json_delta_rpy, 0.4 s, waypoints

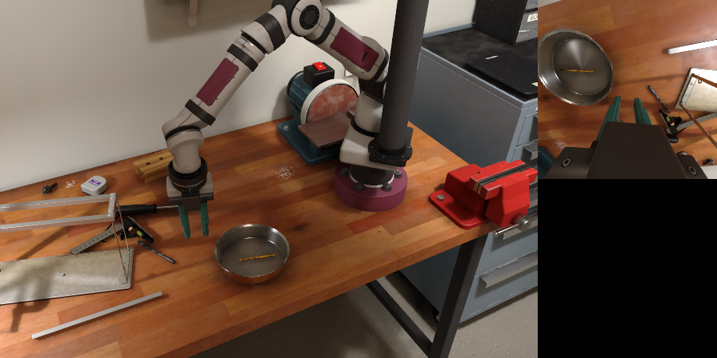R 293 340 81, 5 -11 -99, 88 47 -1, 24. Camera -95 1032 791, 26 -76 -60, -95 -32 -1

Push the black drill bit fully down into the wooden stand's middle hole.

{"arm": {"position": {"x": 41.7, "y": 6.1, "z": -8.0}, "rotation": {"roll": 7.1, "pitch": 3.3, "yaw": 28.7}}}
